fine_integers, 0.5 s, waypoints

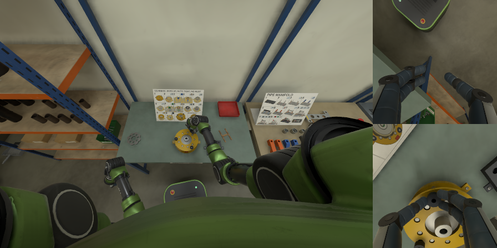R 546 -141 908, -1 -1 -100, -77 -64 2, 16, tips 0 -21 144, 12 12 146, -12 13 146. L 263 389 927, 0 0 -100, -57 82 0, 35, tips 0 27 146, 12 -25 147, -12 -25 147. Base. Head -11 60. Camera 99 -11 1828, 49 -9 -87, -19 -98 0
54644,-14080,90829,28286,-13351,-106,1643,0,-2102,14357,1151,1236,14567,-1151,1266,14590,26320,38879,92680,9367,-29955,10,3457,0,2650,14552,1152,-2517,14665,-1151,-2516,14665,0,0,0,-1862,10496

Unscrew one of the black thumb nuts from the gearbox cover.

54728,-14079,90956,30676,6771,16,149,0,985,12783,1152,-1325,13277,-1151,-1464,13203,26285,38844,92696,9367,-29957,-6,3445,0,2672,14586,1151,-2552,14673,-1151,-2551,14673,-13,-4,1,-1858,10496
